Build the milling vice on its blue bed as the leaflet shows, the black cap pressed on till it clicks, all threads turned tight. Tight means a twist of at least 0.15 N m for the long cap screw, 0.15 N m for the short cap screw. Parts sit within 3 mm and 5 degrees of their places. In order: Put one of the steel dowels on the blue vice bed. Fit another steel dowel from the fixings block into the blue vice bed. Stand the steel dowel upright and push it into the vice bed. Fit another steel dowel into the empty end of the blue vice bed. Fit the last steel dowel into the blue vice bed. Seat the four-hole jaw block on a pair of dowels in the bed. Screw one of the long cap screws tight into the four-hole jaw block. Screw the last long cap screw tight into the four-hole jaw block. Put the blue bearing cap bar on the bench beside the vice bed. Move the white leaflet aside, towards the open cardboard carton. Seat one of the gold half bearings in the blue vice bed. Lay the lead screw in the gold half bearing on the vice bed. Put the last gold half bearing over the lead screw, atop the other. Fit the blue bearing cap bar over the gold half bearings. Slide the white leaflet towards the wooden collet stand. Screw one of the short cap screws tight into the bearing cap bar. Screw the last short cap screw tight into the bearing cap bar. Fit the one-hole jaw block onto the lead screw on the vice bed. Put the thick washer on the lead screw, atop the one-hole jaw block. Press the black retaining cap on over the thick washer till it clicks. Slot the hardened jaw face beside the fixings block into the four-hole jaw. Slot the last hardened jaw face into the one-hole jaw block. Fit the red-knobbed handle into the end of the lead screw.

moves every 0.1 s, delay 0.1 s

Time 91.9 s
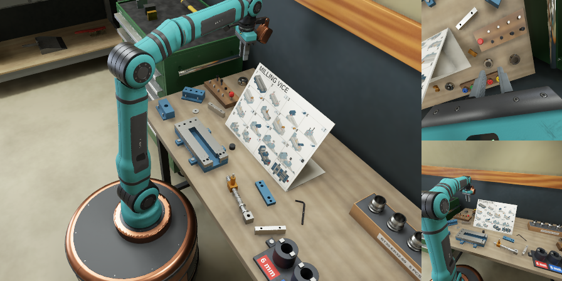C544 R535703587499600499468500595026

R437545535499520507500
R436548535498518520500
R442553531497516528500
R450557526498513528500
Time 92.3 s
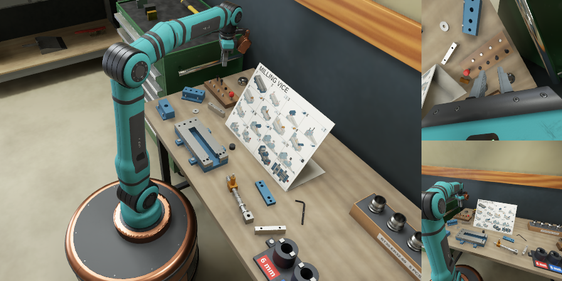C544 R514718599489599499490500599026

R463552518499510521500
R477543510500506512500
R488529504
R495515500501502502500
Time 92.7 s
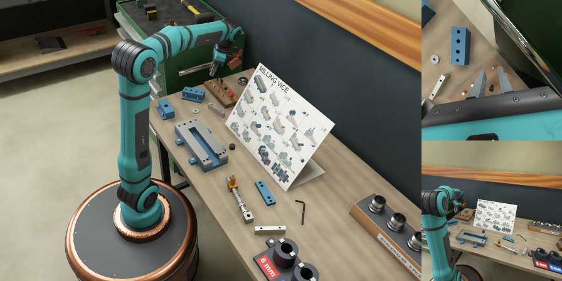C544 R503735606467594500500500600026

hold
R500500499
hold
hold
hold
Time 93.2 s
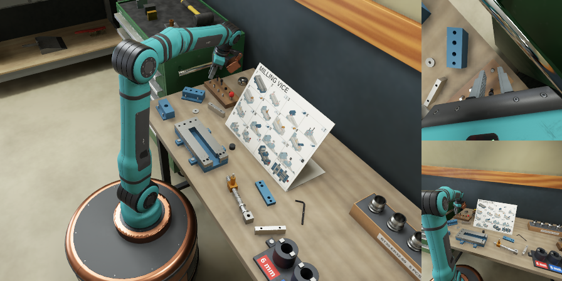C544 R502738606466594501502500600026

hold
R500498498
R499497498
hold
R499498498
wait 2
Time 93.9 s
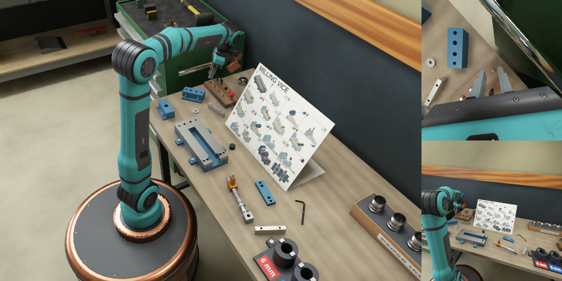C544 R502738606466594501502500600026

R500505499
R500511499
R500515499
R500515499
R500513499
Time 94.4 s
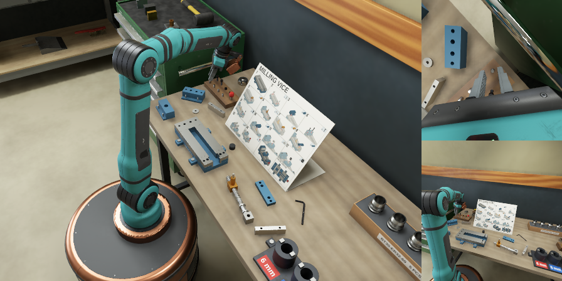C544 R502741606466594501502500600026

R500511499
R500509499
R500506499
hold
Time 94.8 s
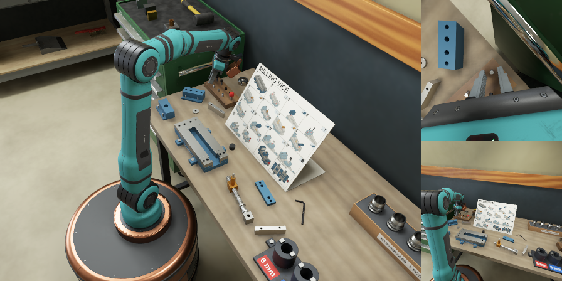C544 R502746606466594501502500600026

hold
hold
R499499499500500500474
hold
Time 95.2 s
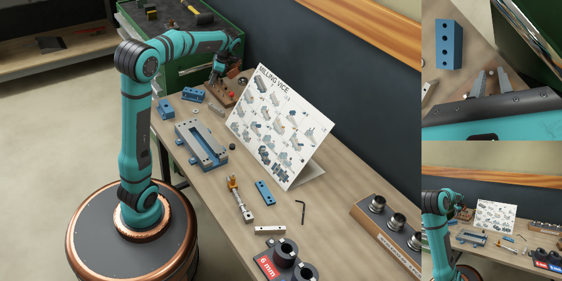C544 R502747606466594501502500600023

hold
hold
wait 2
R500488499
R500477498
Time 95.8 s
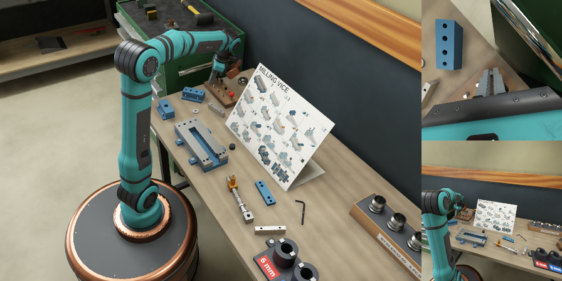C544 R502747606466594501502500600009

R499463492
R496456483
R491457466
R486464448
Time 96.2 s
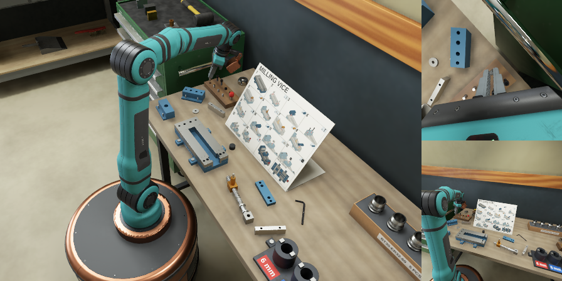C544 R501735603466594501502500600009

R482474433
R481482426
R480489423
R480494422
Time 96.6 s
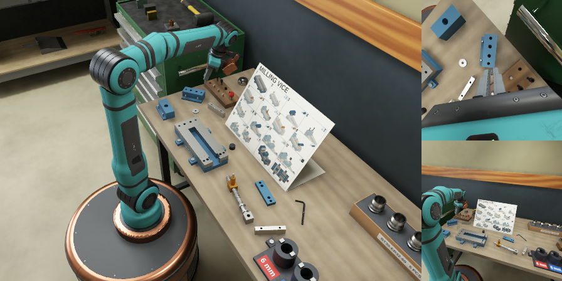C544 R496727582466594501502499600009

R479497421
R479498421
R479501422
R479503423
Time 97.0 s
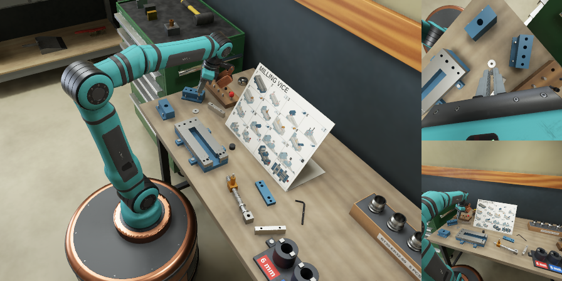C544 R489726556466594502502499600009

R480508428
R483512436
R487518453
R493520471
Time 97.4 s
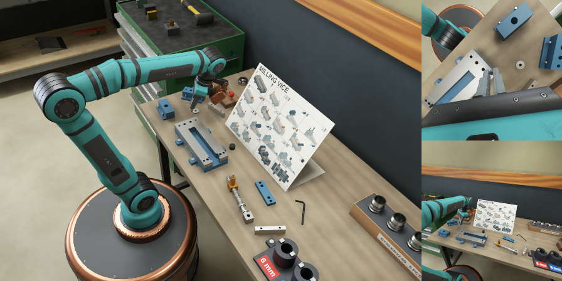C544 R482729533466594502502499600009

R497515486
R499508495
hold
hold
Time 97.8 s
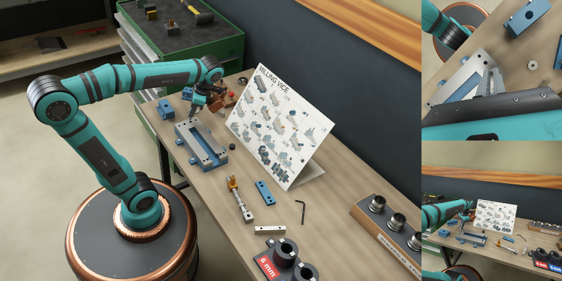C544 R481734528466594501502500600009

hold
hold
hold
R499500500
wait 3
R499502499
R499505499
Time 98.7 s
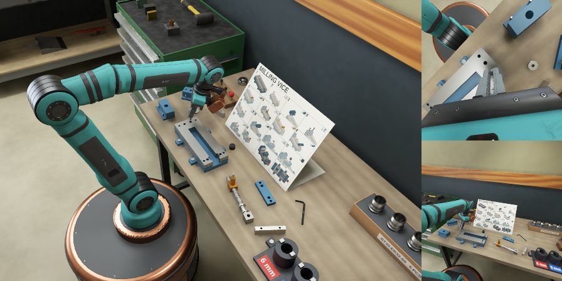C544 R481734528466594501502500600009

R499507499
R500508499
R500508500500500499500
R500508500
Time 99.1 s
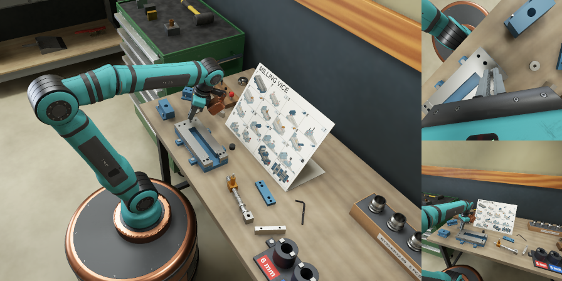C544 R481736528466594501502500600009

R499508500
hold
R498507500
hold
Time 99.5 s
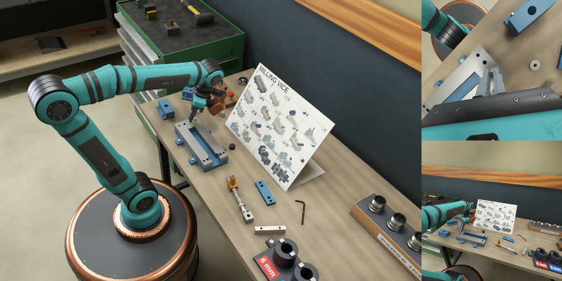C544 R481737528466594501502500600009

hold
R498502499
R498499499500500500510
R498499499500500500508
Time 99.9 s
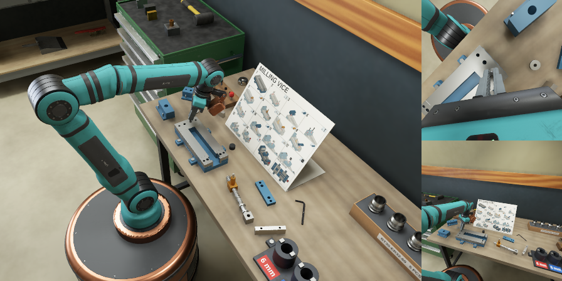C544 R482737528466594501502500600009

R498498500
hold
R499498500500500498500
R499496499500500490500
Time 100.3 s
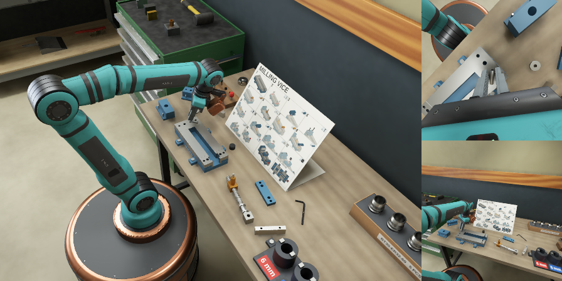C544 R481737528466594501502500600017

R499494499500500481500
R499491499500500474500
R499491500500500472500
R500492500500500480500
